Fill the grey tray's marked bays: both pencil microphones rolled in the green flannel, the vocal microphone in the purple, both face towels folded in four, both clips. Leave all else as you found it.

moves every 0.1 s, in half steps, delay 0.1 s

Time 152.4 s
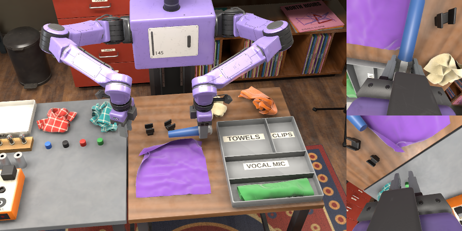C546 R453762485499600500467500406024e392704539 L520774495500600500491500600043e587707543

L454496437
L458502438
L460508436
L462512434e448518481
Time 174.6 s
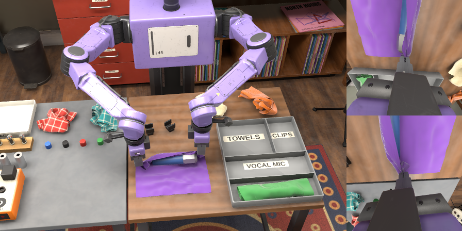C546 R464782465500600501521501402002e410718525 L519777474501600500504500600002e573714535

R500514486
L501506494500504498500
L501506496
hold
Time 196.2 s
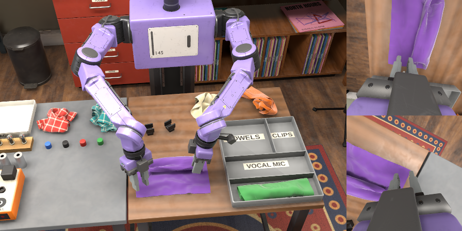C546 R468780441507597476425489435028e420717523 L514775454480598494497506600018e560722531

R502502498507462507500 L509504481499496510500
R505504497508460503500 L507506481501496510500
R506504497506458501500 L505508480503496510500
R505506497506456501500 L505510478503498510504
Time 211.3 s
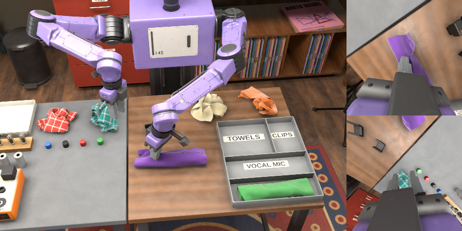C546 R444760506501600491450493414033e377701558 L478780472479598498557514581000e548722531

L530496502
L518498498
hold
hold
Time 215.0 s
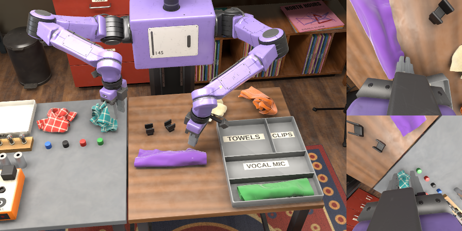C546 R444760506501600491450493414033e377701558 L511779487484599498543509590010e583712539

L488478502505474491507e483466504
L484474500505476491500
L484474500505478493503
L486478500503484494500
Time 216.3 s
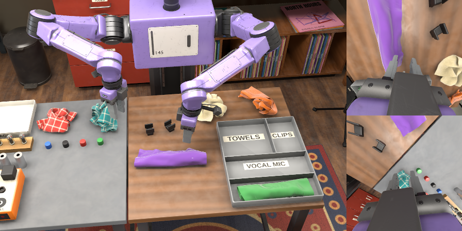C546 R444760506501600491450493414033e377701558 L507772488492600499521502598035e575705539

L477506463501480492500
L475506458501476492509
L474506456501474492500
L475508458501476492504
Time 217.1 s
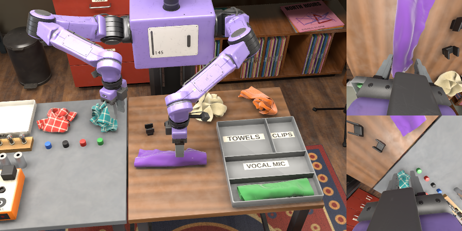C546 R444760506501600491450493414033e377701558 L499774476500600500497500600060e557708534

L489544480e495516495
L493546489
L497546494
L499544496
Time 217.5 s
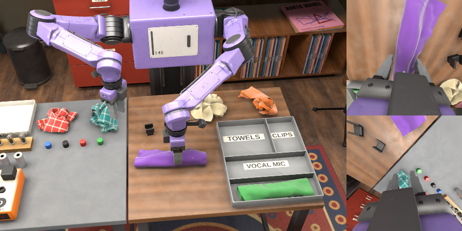C546 R444760506501600491450493414033e377701558 L498781474500600501493499600060e553713533

L501538496
L499530496
L499518494
hold
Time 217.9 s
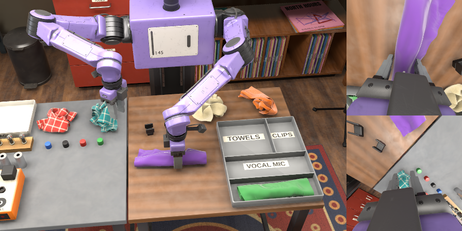C546 R444760506501600491450493414033e377701558 L498787474500600500493500600060e553716532

hold
hold
L501504496500500500494
hold
L501504496500500500494
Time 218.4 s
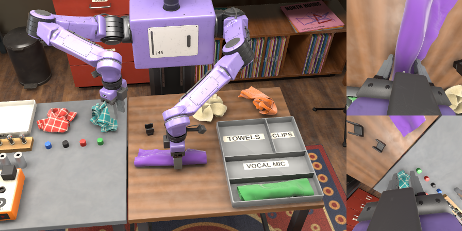C546 R444760506501600491450493414033e377701558 L498787474500600500493500600058e552716532

hold
L499502496500500500494
hold
L499504496500500500494
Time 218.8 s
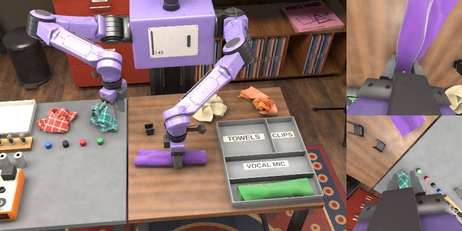C546 R444760506501600491450493414033e377701558 L498787474500600500493500600042e553716532

L499504496
L499504496500500500494
hold
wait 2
L501484494
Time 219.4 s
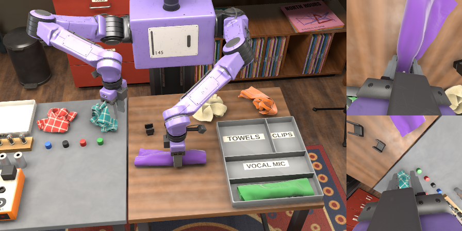C546 R444760506501600491450493414033e377701558 L498787474500600500493500600039e553716532

L503460494
L507434495
L509420495
L517428494e522454513
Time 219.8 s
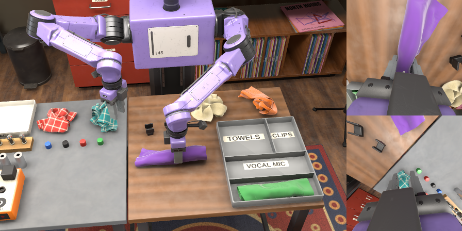C546 R444760505501600491450493414033e377701558 L498782474500600500493500600038e553713533

L527444492e531462512
L546460488498502498500e545466512
R503502496 L565468483
L584472479496500499500
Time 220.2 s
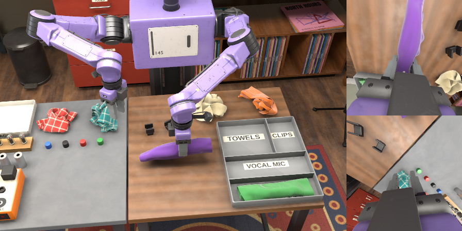C546 R444760505501600491450493414033e377701558 L504771473500600499493501600038e556709534

L596474477496500499500
L602480474494500499500
L607482472494500499500
L602488474494500499500e575486524
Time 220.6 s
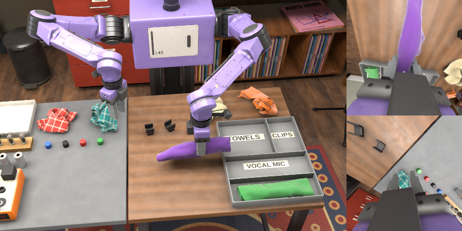C546 R444760505501600491450493414033e377701558 L518767470500600497494503600038e567705536

L598492475496500499500
L592496476496500499500
L586500475496500499500
L586502475494500499500
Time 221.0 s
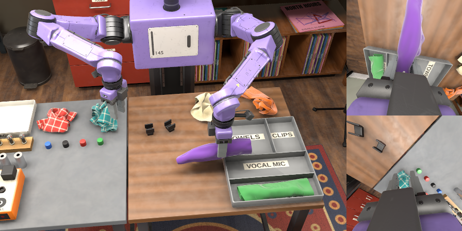C546 R444760505501600491450493414033e377701558 L537765466500600493494507600038e577706539

L586502475494500499500
L590502476494500499500e555498526
L590502474494500499500e553502525
L590504474494500499500e549504523
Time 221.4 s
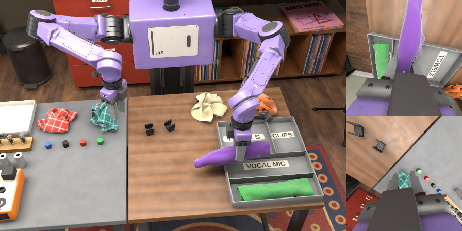C546 R444760505501600491450493414033e377701558 L551765462501599490494510599038e584707541

L588504474494498497500e545504524
L584504475494498497500e541502524
L580502477494500499500
L573502480494500499500
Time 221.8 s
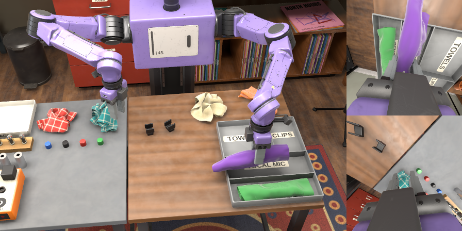C546 R444760505501600491450493414033e377701558 L564766459501599487493513599038e589710543

L567502481
L557502481496500499500
L547502482
L534502486
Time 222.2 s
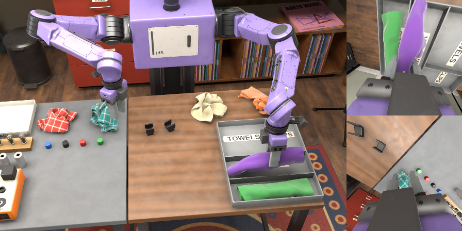C546 R444760505501600491450493414033e377701558 L577766456501599484494516599038e592711544

L524502489498500500500
L513502492
hold
hold
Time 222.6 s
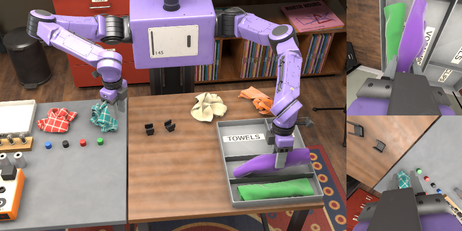C546 R444760505501600491450493414033e377701558 L581766455501599483494517598038e593712544

hold
L501500496
hold
L502504498500498502500
L504510501499498506500
L503520505498498512500
L505526509496498516500
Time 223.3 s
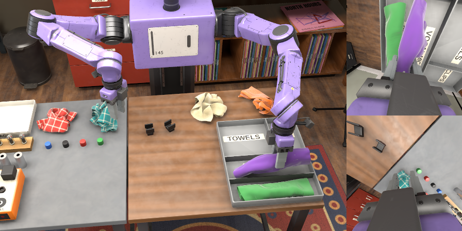C546 R444760505501600491450493414033e377701558 L581766455501598483493517598038e594712545

L505530511496498516500
L504530513496498516500
L502532512498498512500
L501532510499500510500
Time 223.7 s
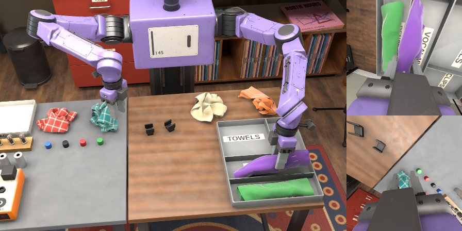C546 R444760505501600491450493414033e377701558 L582771457492598480490519598038e599714548

L501532510501500506500
L501534508501500506500
L501536508e529510526
L501536506
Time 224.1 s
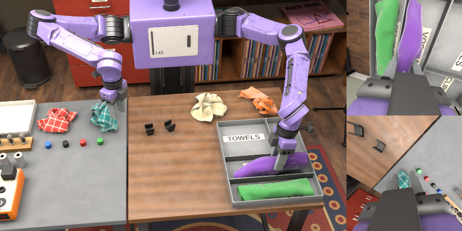C546 R444760505501600491450493414033e377701558 L582776459488597480489519598038e603716550

L499532508
L501528510502500498500
L498522514503500496500
L498518514
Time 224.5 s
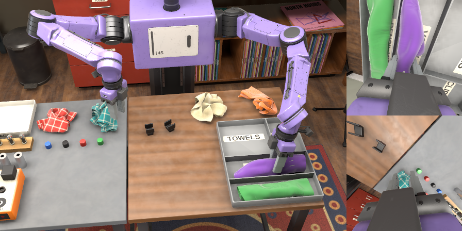C546 R444760505501600491450493414033e377701558 L582782461487597480489518598038e605719551

hold
L502506502
L502502498502500500500
hold
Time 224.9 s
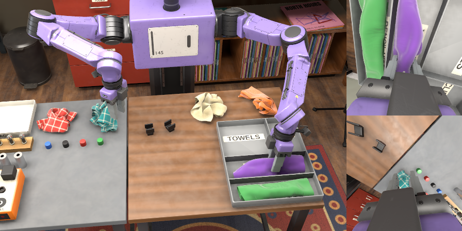C546 R444760505501600491450493414033e377701558 L581784464488597481489518598038e606719552

hold
hold
L501504496
L500506498
L500510498
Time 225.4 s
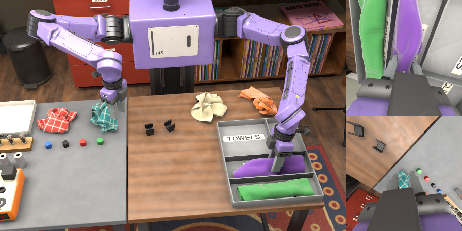C546 R444760505501600491450493414033e377701558 L582784464488598482489517598038e605719552

L500510498
L500512498
L501502496
hold
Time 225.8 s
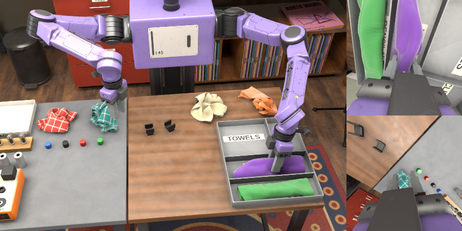C546 R444760506501600491450493414033e377701558 L581785464488598481489517598038e606719552

hold
hold
hold
hold
L501504496500500500512
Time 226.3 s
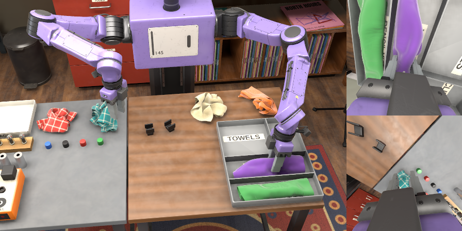C546 R444760506501600491450493414033e377701558 L581785464488598482489517598038e605719552

hold
hold
hold
hold
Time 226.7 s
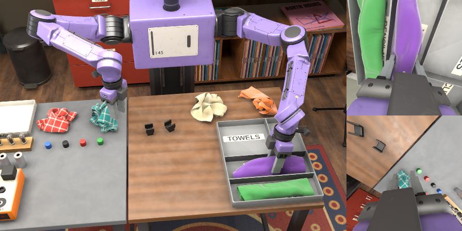C546 R444760506501600491450493414033e377701558 L581785464488598482489517598050e606719552

hold
hold
hold
L503504496
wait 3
L503490496
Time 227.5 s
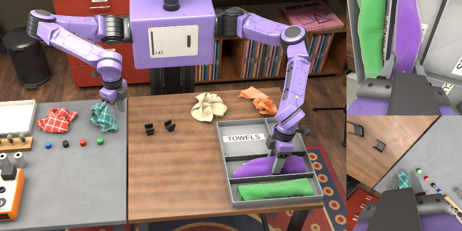C546 R444760506501600491450493414033e377701558 L582785464488598482489517598050e606719552

L504476499500500500503
L506456499
L506444501
L504440501502500498500
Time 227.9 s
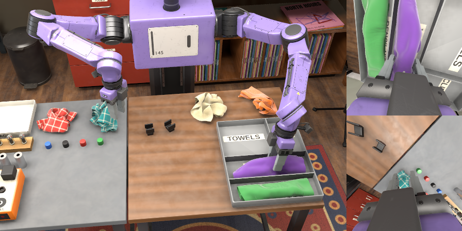C546 R444760505501600491450493414033e377701558 L582780465488597481489517598053e606717553

L499442504505500497500
L494446511511500491500
L490448517516498488500
L487454518518498486500
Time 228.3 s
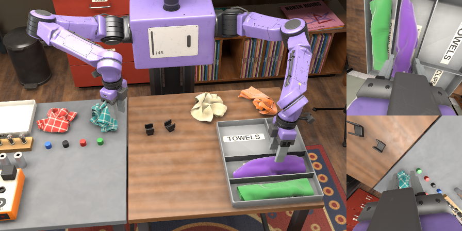C546 R444760506501600491450493414033e377701558 L582769466491598485489514598053e605713554

L488466515516498488500
L493480507511498491500e497482506
hold
hold
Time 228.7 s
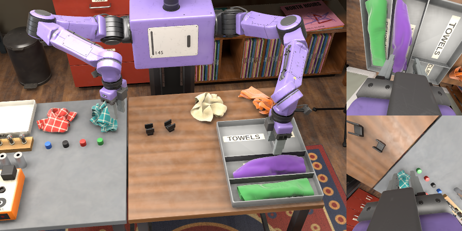C546 R444760506501600491450493414033e377701558 L580763469497600492488507599053e601708552

L501504496
hold
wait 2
L494504499500498500500
L483504506
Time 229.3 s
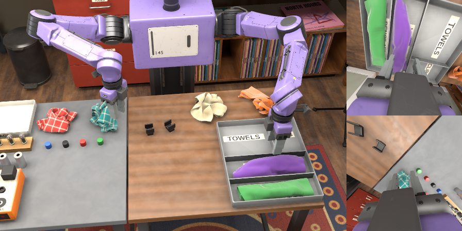C546 R444760506501600491450493414033e377701558 L580763469498600493488507599053e601708552

L466502514502494500500
L451502522502492500500
L433502531504490499500
L418504537504488499500
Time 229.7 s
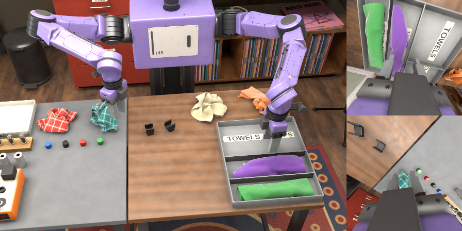C546 R444760506501600491450493414033e377701558 L575763472498600493486506599053e601707553

L405502544506486499500
L399504549506484501500e492468511
L394504552506484501500e487468508
L390502554506484499500e481466506
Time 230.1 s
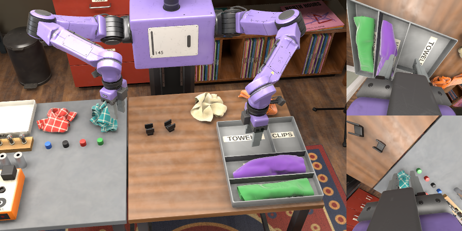C546 R444760506501600491450493414033e377701558 L560763479499600496478504597053e599702553

L388502553506484499500
L390502552506484499500
L394504550504484501500
L397504549504484501500
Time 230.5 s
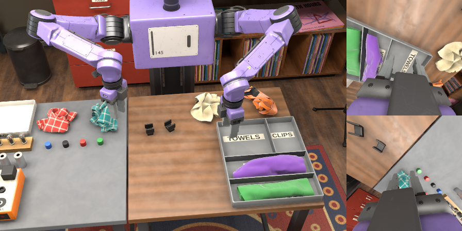C546 R444760505501600491450493414033e377701558 L541763489500600499469501595053e593697552

L395508548502484500500e458466498
L390510550502484500497e450466495
L384514553502484502500e444468494
L384518553500482502500e436466495
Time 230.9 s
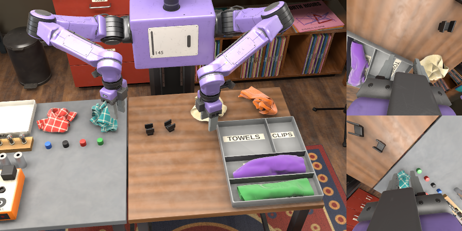C546 R444760506501600491450493414033e377701558 L523764498500600500460500592050e584692549

L386522553500482502500e430470495
L390526550500484500500e428474496
L403528543502486500500e432480497
L416534537502488500500e438486496
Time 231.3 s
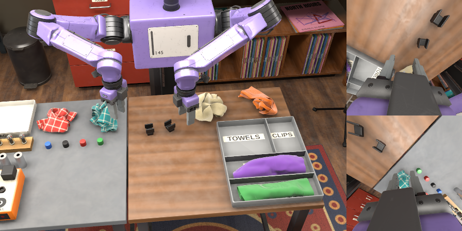C546 R444760506501600491450493414033e377701558 L506766506500600500451500587050e572689547

L436548528500490502500e450494495
L453560522500492502500e461502493
L472550512
hold
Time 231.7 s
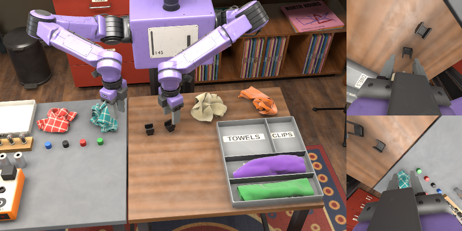C546 R444760506501600491450493414033e377701558 L493773512500600500445500584050e562689544

hold
hold
hold
L500508498
L500516498
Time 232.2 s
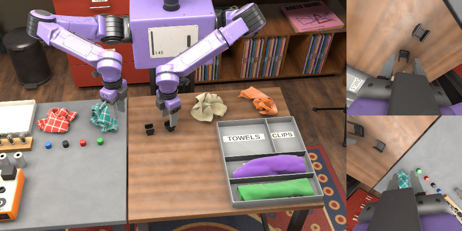C546 R444760506501600491450493414033e377701558 L490777514500600500444500583050e560690544

L500528498
L500536498
L500542498
L500542500
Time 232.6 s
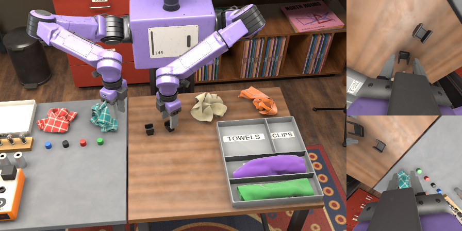C546 R444760506501600491450493414033e377701558 L490781514500600500444500583050e560691543

L500536500
L500528500
hold
L500510498
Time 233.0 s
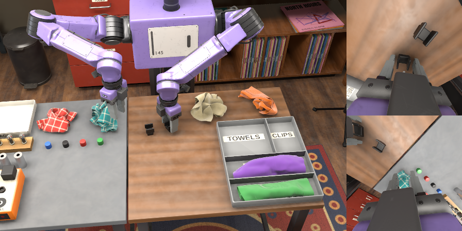C546 R444760505501600491450493414033e377701558 L490787514500600500444500583050e558693541

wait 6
L498502498
hold
hold
L500502498500500500497
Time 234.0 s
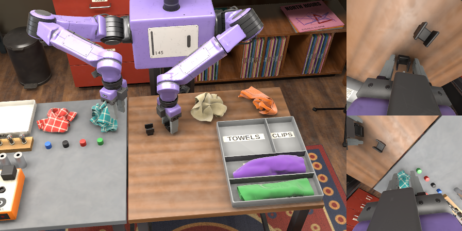C546 R444760506501600491450493414033e377701558 L490787514500600500444500583050e558694541

L500502498500500500496
hold
L500502498500500500497
hold
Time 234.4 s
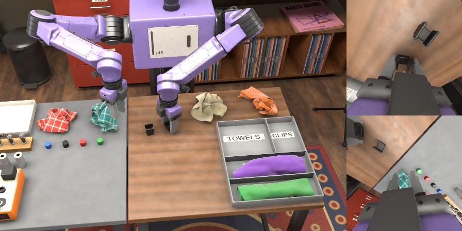C546 R444760506501600491450493414033e377701558 L490787515500600500444500583043e558694541

L498502498500500500497
hold
L499504496500500500497
hold
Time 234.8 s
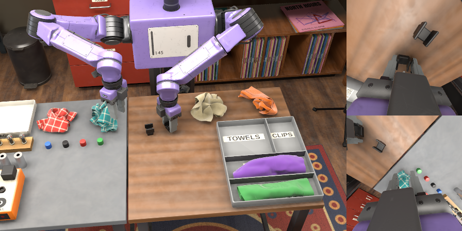C546 R444760506501600491450493414033e377701558 L490787515500600500444500583037e558693541

L501504496500500500497
hold
L500504498500500500497
hold
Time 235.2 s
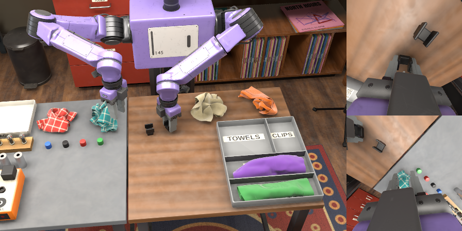C546 R444760506501600491450493414033e377701558 L490787514500600500444500583035e558693541

L500504498502500500497
hold
hold
L500504498500500500496
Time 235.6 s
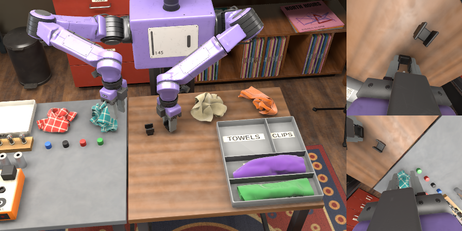C546 R444760506501600491450493414033e377701558 L490787514500600500444500583032e558694541

L500504498500500500508
hold
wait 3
L503476496e512480514
L505446497500502500500e519470521
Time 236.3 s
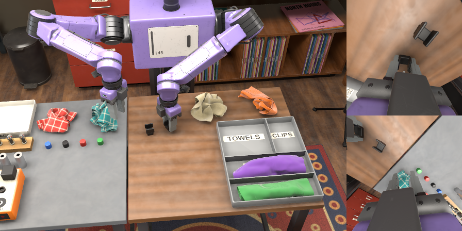C546 R444760506501600491450493414033e377701558 L490787515500600500444500583032e558693541

L509422493500504500500e526460530
L517422494e530460532
L532438490500506498500
L548456486500508498500
